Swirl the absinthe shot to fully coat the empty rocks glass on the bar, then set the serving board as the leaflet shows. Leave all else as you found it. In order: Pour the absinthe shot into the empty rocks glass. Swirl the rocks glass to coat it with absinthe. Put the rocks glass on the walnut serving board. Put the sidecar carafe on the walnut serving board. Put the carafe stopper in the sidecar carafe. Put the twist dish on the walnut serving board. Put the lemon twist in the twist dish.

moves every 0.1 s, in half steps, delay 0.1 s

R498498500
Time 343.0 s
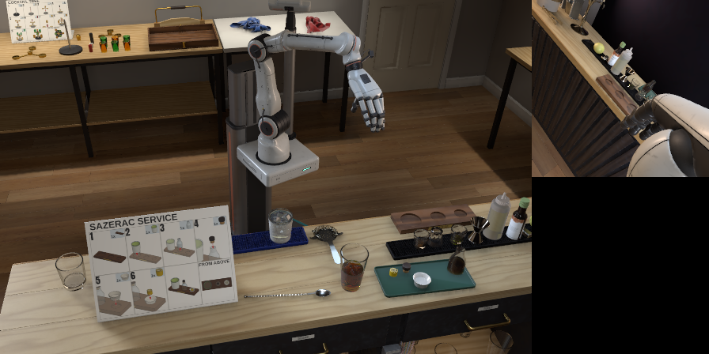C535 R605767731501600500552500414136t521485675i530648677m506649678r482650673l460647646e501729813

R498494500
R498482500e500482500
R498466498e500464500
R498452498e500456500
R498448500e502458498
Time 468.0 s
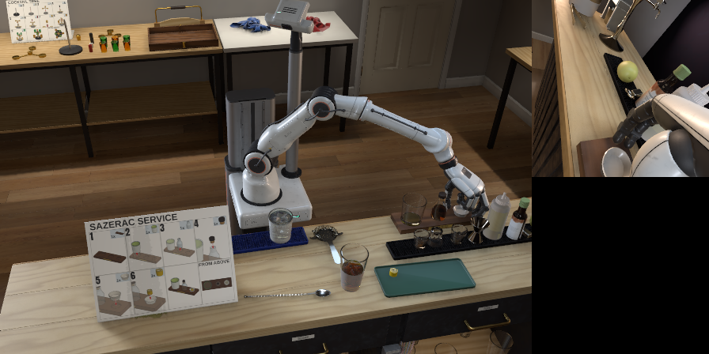C535 R683814645500600500586500448072t521518676i534610678m509614678r486558590l469557580e555729686

R498494501t500499500i500504500m500501500r500500503l501500502
R496476502t500496500i500505500l500500502
R494454501r500499502l500500502
R486430503
R471414504m500501500l501499502
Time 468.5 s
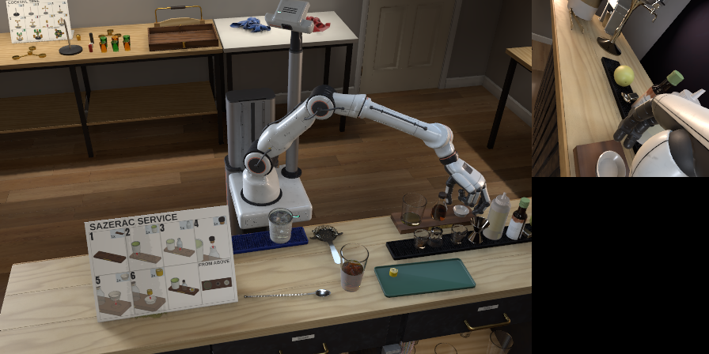C535 R683807646500600500586500448075t521519677i534615678m509614678r486557593l469557583e554728687

R449404507500502500500
R431410503
R421432479
R415452450
R416476427
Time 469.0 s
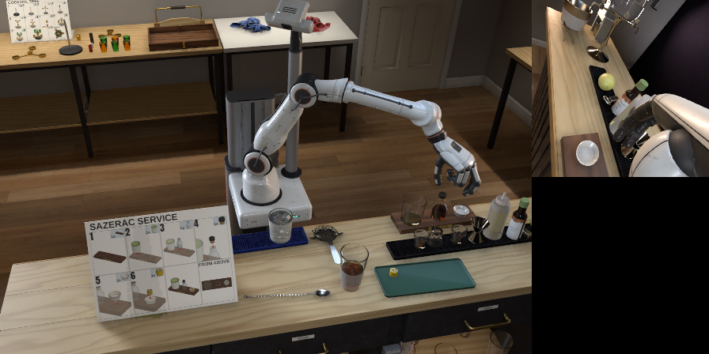C535 R667786643501600500585499448076t521518677i534615678m509615678r486557594l470556584e539718690

R421492415502498504500
R427506410
R429510406
R430514408
R432516407
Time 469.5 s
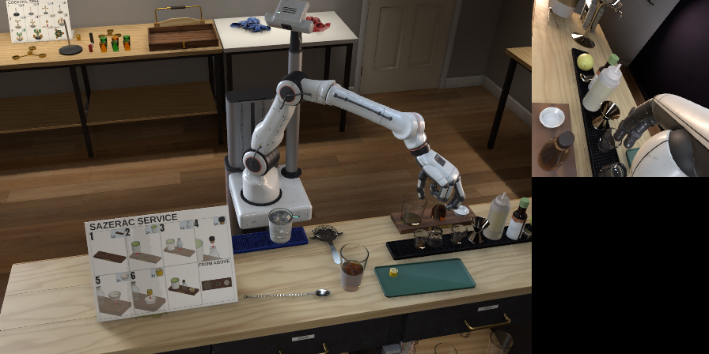C535 R647785619500600500586500449076t521518677i534615678m509615678r486557594l470556584e528714686

R433520409498498501500
R431524410
R430524412
R429526413500502500500
R428530416
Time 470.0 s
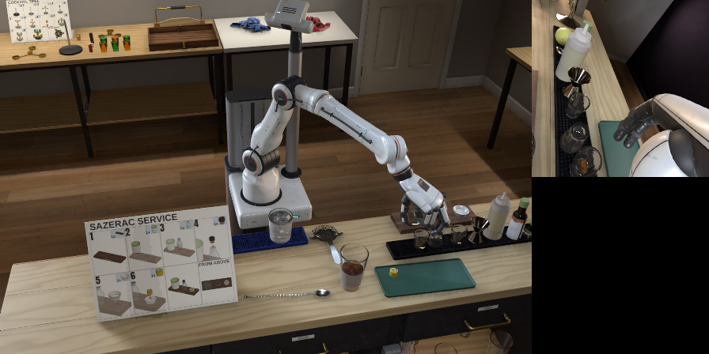C535 R629792594500600500586500450076t521518677i534615678m509615678r486557594l470556584e524714679

R426534417500504500500
R428536425498504501500
R430536433498504501500
R441532450498504501500
R456524465498504501500
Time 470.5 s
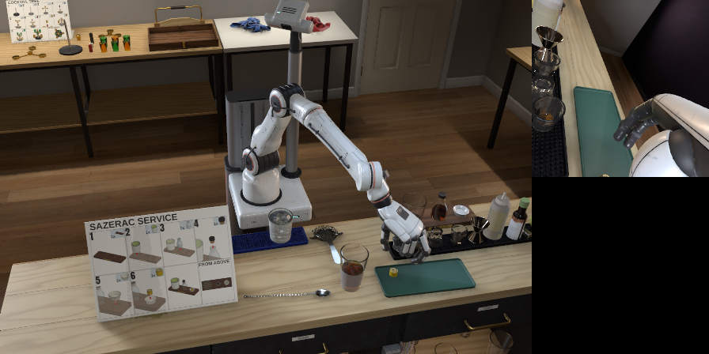C535 R609802572501600500585500447076t521518677i534615678m509615678r486557594l470556584e522717669

R475514484
hold
hold
hold
R498496501
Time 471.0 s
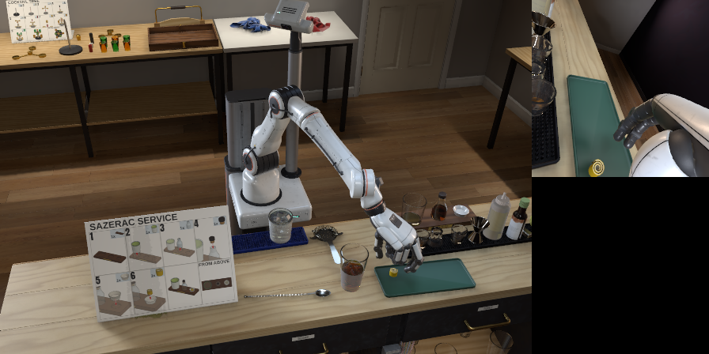C535 R606805569500600500584500446076t521518677i534615678m509615678r486557594l470556584e521717668

hold
R499504503t500505500i500495500m500495500
R502518508
R504530512t500505500i500495500m500495500
R503534510t500504500i500495500m500495500
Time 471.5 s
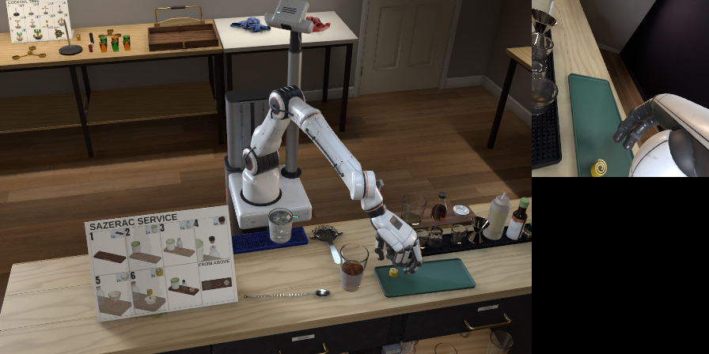C535 R607807570500600500584500446067t522522677i534610678m509611678r486557594l470556584e522718668

R502534508t500504500i500495500m500495500
R501528506t500504500i500495500m500495500
R497522504t500504500i500495500m500495500
R496518502t500504500i500495500m500495500
R496510502t500504500i500495500m500495500
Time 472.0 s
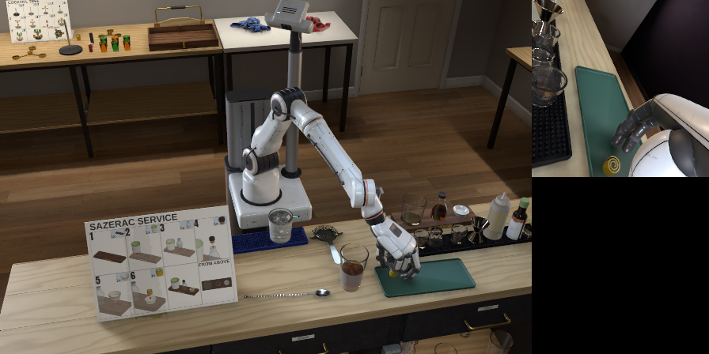C535 R608816571500600500584500446054t522527677i534603678m509603678r486557594l470556584e523719667

Rt500504500i500495500m500495500
Rt499504500i500495500m500495500
Rt500505500i500495500m500495500
Rt500505500i500495500m500495500
Rt500505500i500495500m500495500
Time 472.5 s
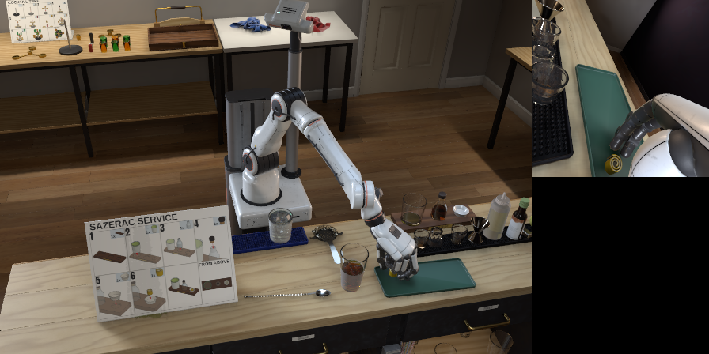C535 R608817571500600500584500446040t521534677i534595678m509595678r486557594l470556584e523719666

Rt500505500i500495500m500495500
R497498504t500505500i500495500m500495500
Rt500505500i500495500m500495500
Rt500505500i500495500m500495500
Rt500505500i500494500m500495500
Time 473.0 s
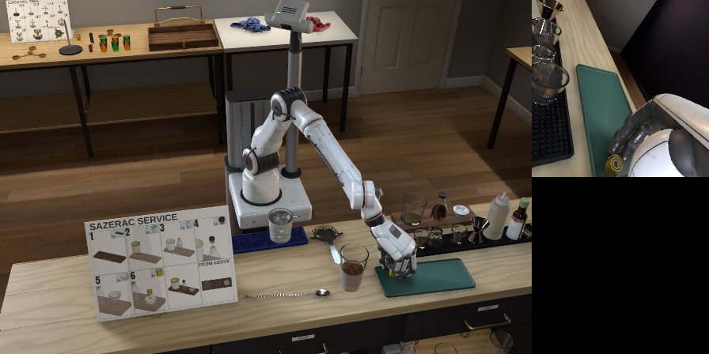C535 R608817571500600500584500446025t522541677i534588678m509587678r486557594l470556584e523719666

Rt500505500i500494500m500495500
Rt499505500i500494500m500495500
Rt500502500i500498500m500499500
Rt500506498i499497499m500499499r500500499
Rt501510497i499496498m500497498r500501496l500501497
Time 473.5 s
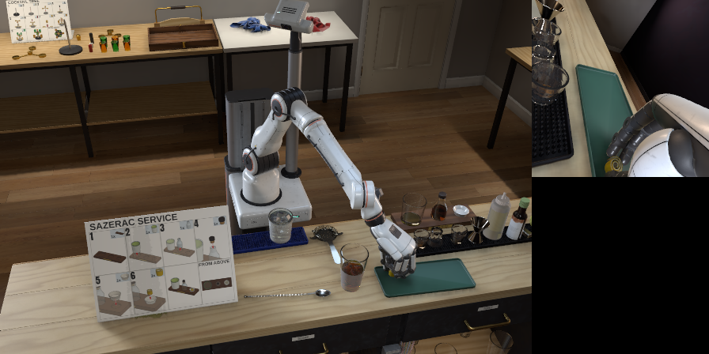C535 R608817571500600500584500446018t521544677i534583679m509583678r486557593l470556584e523719666

Rt501512497i499495498m499496498r500500496l501500496
Rr500500496l501501496
Rt501511497i499493498m499495498r500500496l501501496
Rr500500496
Rm500495498r500501496l500501497
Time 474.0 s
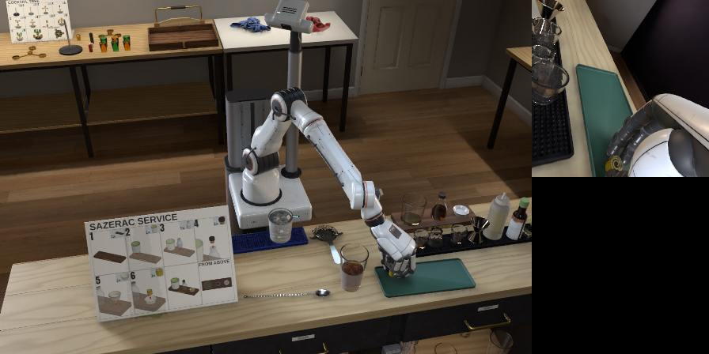C535 R608817571500600500584500446015t521546677i534583678m508583678r486557588l470557579e523719666

Ri498493498r500501496l500501497
hold
Rt502511497r499501496l500501497
hold
Rr499501497l500501497
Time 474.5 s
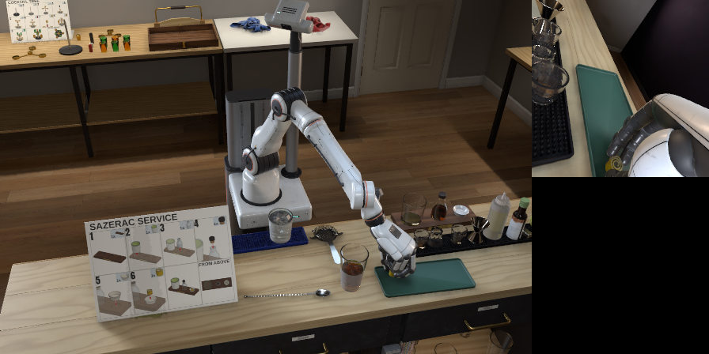C535 R608817571500600500584500446015t521546677i534583679m509582678r486558582l469559574e523719666

R496496502
R499480503r500502499
R503460505
R521442518
R542434532r499502499
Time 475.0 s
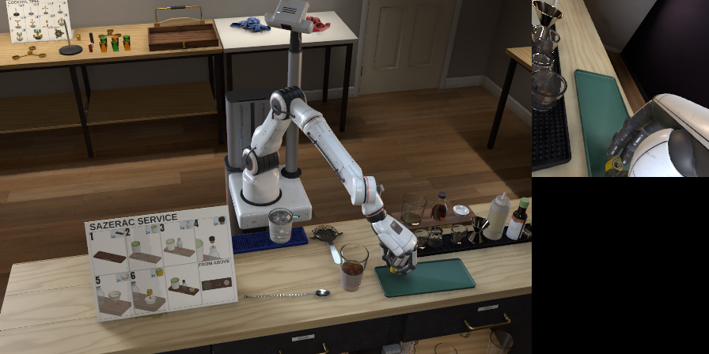C535 R609812572500600500584500446015t521546677i534583679m509582678r486560580l469559572e523718667

R562434548
R574440558
R578448565500502500500
R578450569
R576454575502504499500
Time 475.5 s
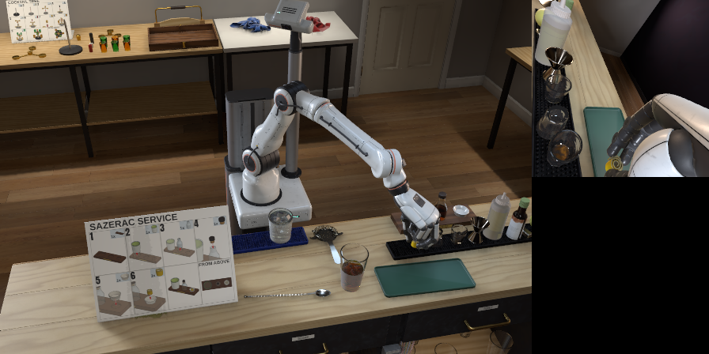C535 R628796586500600500584500445015t521546677i534583679m509582678r485561579l469559572e526717674

R576456578
R574460578499504498500
R575462580499504498500
R573464581499504498500
R574466583500504500500
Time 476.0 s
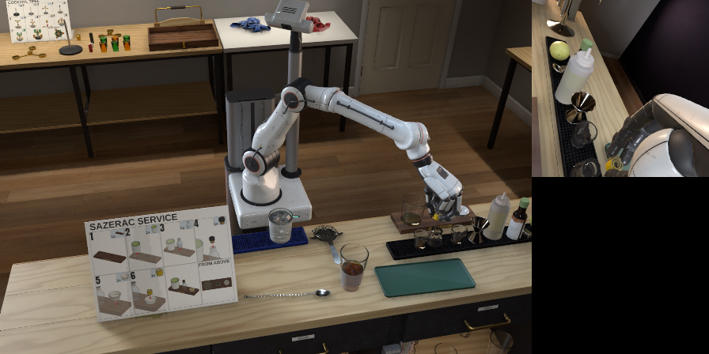C535 R649785608500600500581500442015t521546677i534583679m509582678r485561579l469559572e532717680

R574474583500504500500
R576482586
R573500586
R571518582501496497500
R561546572501492497500
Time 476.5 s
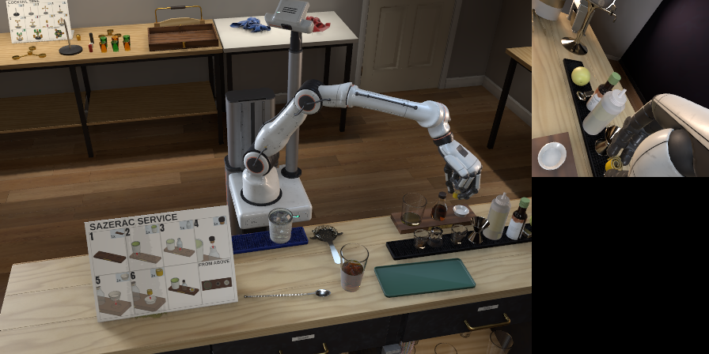C535 R670782631500600500580500440015t521546677i534583679m509582678r485561579l469559572e543721684

R545568555502488499500
R526572536502486499500
R510560519501488497500
R499534507
R496512502501498497500
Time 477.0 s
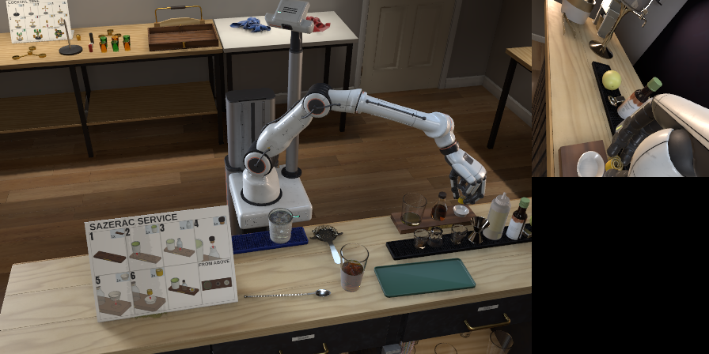C535 R680798642499600500586501448015t521546677i534583679m509582678r485561579l469559572e550725686

hold
R497498499
Rt502510498i498492497
hold
R497498499
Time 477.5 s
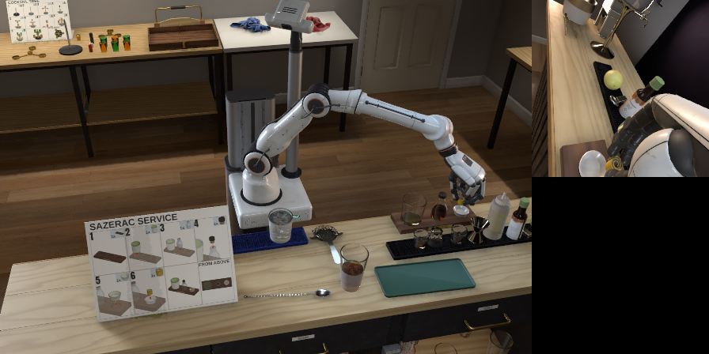C535 R680799642500600501586500449015t521546677i534582678m509582677r485561579l469559572e550725686

R496498497
hold
hold
hold
R507512512
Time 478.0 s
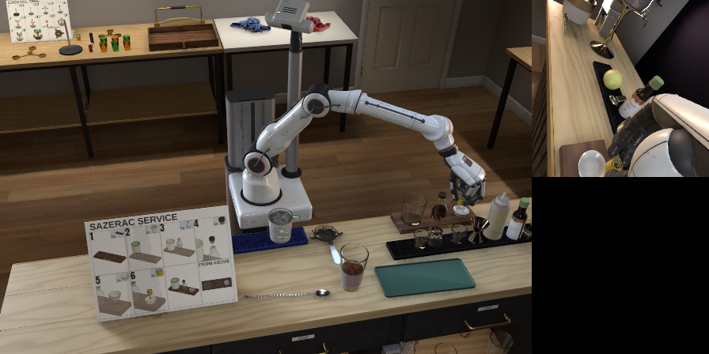C535 R680799642500600501586500449015t522545677i534582678m508582677r485561579l469559572e550725686

R517526523
R518534525498500501500
R511530517
R502524508m500497499
R497518504
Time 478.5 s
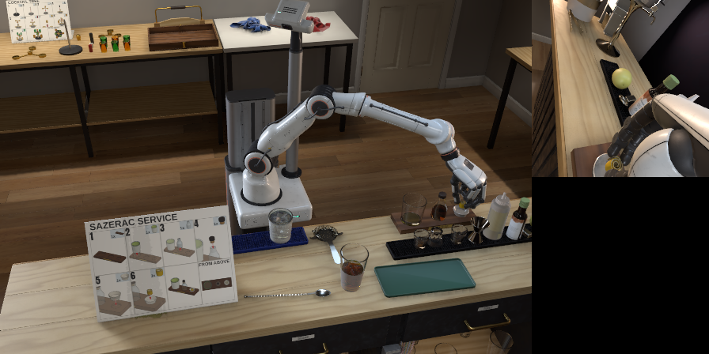C535 R684806646500600500586500448015t522545677i534582678m508582677r485561579l469559572e554728687

R496514502
R498510501
R498504501
hold
hold
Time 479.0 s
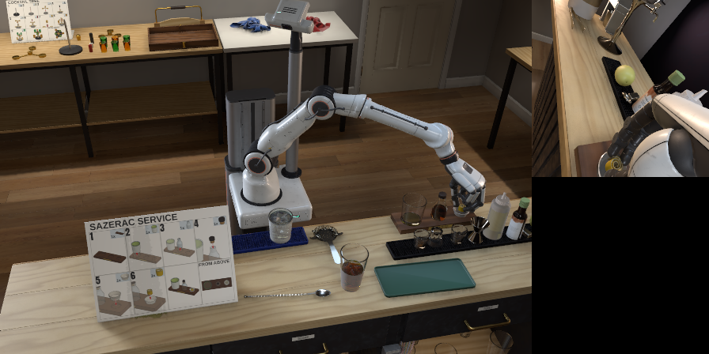C535 R684809646500600500586500448015t522545677i534582678m509582678r485561579l469559572e554728687

hold
hold
Rt501506499i499496499m500499500
Rt500499500i500499500m500499500l500500501
Ri500501500m500501500l500500501
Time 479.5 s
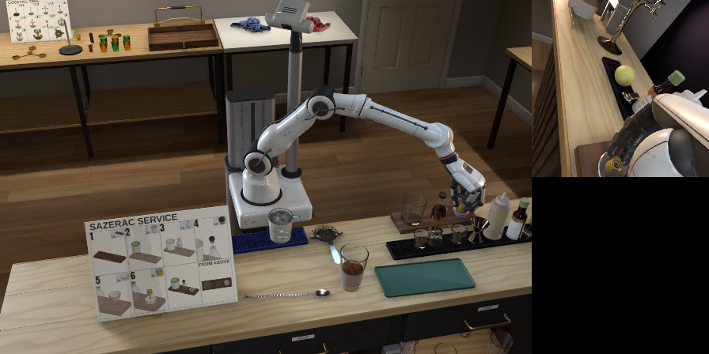C535 R684809646500600500586500448016t521545677i534582678m509582678r485561579l469559572e554728687

Rt500498500i500502500m500502500l501500500
Rt500499500i500503500m500503500l501500500
Rt500498500i500503500m500503500
Rt500493500i500510500m500509500r501497504l501498503
Rm500510500r500498504l500498504
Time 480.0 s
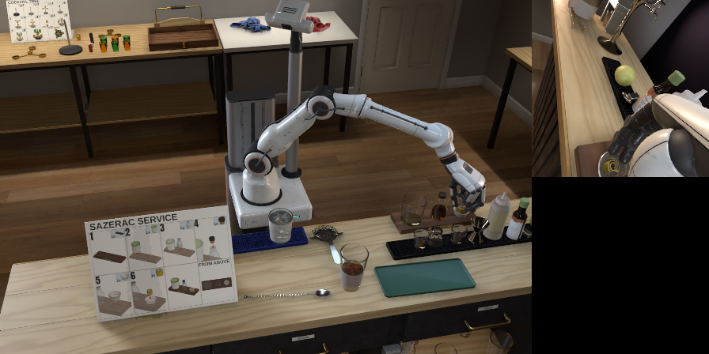C535 R684809646500600500586500448023t521542677i534586679m509585678r485561579l469559572e554728687

Rt500496499r500497509l501497508
Rt500500499r500499505l501499504
Ri500501499l501500502
Rr500500503l501500502
Rr500501504
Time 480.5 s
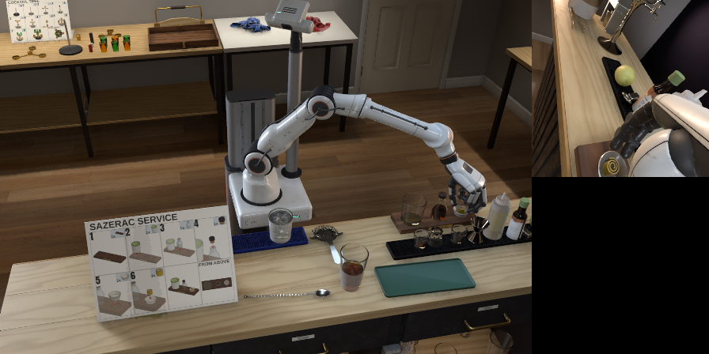C535 R684809646500600500586500448036t521538676i534595678m509595678r486558588l469557579e554728687

Rr500500503
Rr500500503l500500502
Rl500500503
Rr500499502
R497488499t500494500i500506500m500507500r500499502
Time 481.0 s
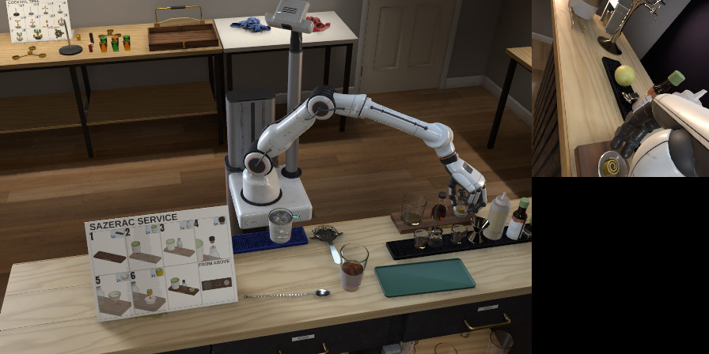C535 R684809646500600500586500448036t521537676i534595678m509595678r486558593l469556583e554728687

R497472499t500488500i500512500m500512500r500499501l501499501
R493448504t500484500i500516500m500516500
R487430514
R472422529
R457422546
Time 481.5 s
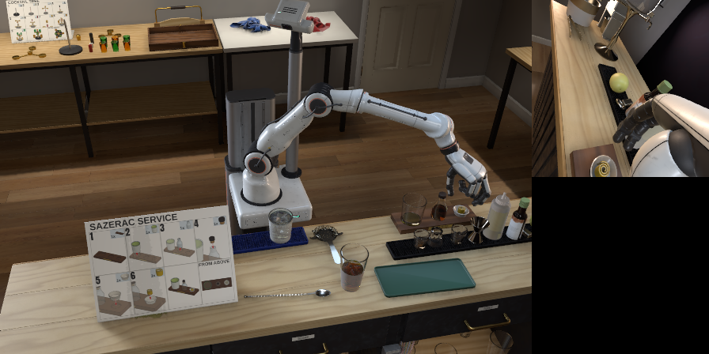C535 R682798648500600500586500448068t521522676i534611678m509611678r486557594l470555585e552726688

R444428557
R441430559
R444434557
R447436553
R453444548
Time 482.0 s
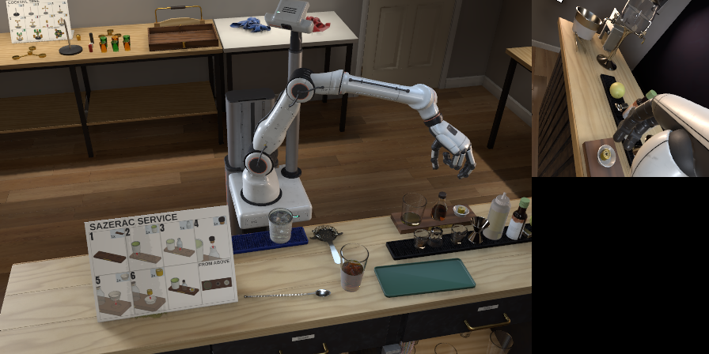C535 R668779663501600500586499448070t521521676i534612678m509612678r486557594l470555585e536715695

R463456536
R474474523
R489490508
hold
hold
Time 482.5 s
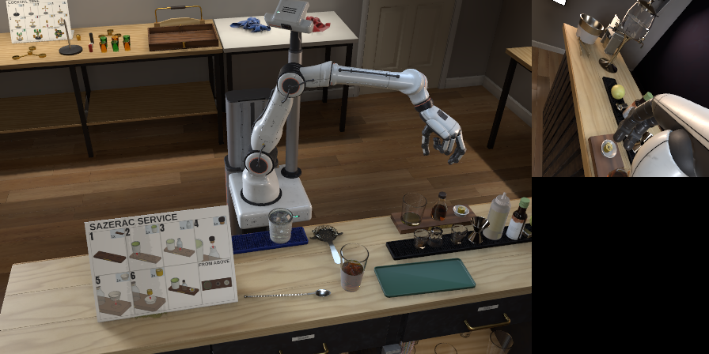C535 R661771669501600500586499448070t521521676i534612678m509612678r486557594l470555585e527712698

R497498499
hold
hold
hold
hold
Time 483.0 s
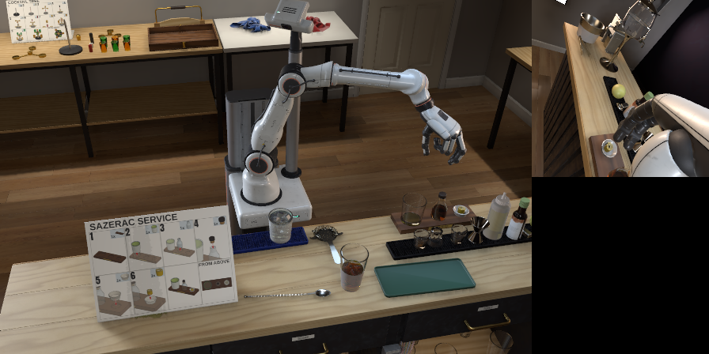C535 R661771669500600500586500449070t521521676i534612678m509612678r486557594l470555585e528712698

hold
hold
hold
hold
hold
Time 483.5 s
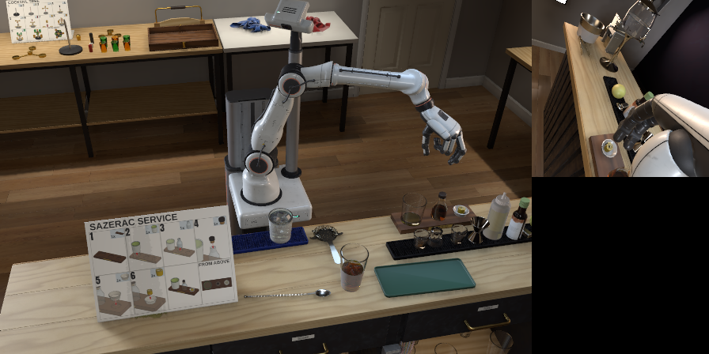C535 R661771669500600500586500449070t521521676i534612678m509612678r486557594l470555585e528712698

hold
hold
hold
hold
hold
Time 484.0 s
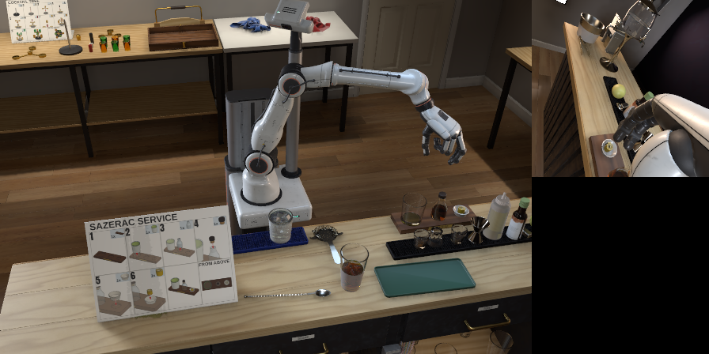C535 R661771669500600500586500449070t521521676i534612678m509612678r486557594l470555585e528712698

done
